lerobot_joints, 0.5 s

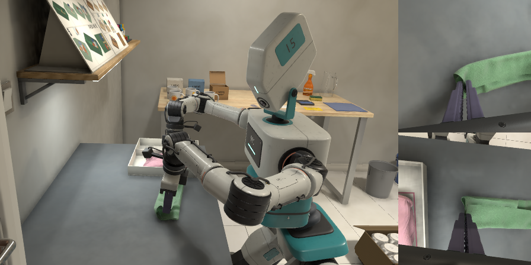R joints 96 42 -83 112 100 -84 -100, 418 -100 42, 4 24 -97, 16 96 25, 3. L joints 102 46 -91 112 102 -78 56, 436 117 42, 9 -27 -96, -19 -95 24, 8. Torso joints 194. Base. Camera 451 1064 632, -10 -94 -33, -99 9 5
{"right_j1.pos": 95.9, "right_j2.pos": 42.4, "right_j3.pos": -82.9, "right_j4.pos": 112.4, "right_j5.pos": 100.5, "right_j6.pos": -84.4, "right_j7.pos": -99.6, "right_grip.pos": 2, "left_j1.pos": 102.1, "left_j2.pos": 46.2, "left_j3.pos": -91.1, "left_j4.pos": 112.2, "left_j5.pos": 102.0, "left_j6.pos": -77.6, "left_j7.pos": 55.6, "left_grip.pos": 6, "t1.pos": 193.9, "forward.pos": 0.0, "left.pos": 0.0, "turn_left.pos": 0.0}

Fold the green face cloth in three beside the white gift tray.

{"right_j1.pos": 97.6, "right_j2.pos": 44.7, "right_j3.pos": -81.8, "right_j4.pos": 112.9, "right_j5.pos": 103.4, "right_j6.pos": -83.4, "right_j7.pos": -100.9, "right_grip.pos": 3, "left_j1.pos": 104.0, "left_j2.pos": 47.8, "left_j3.pos": -90.3, "left_j4.pos": 111.2, "left_j5.pos": 105.8, "left_j6.pos": -77.5, "left_j7.pos": 53.3, "left_grip.pos": 4, "t1.pos": 193.1, "forward.pos": 0.0, "left.pos": 0.0, "turn_left.pos": 0.0}
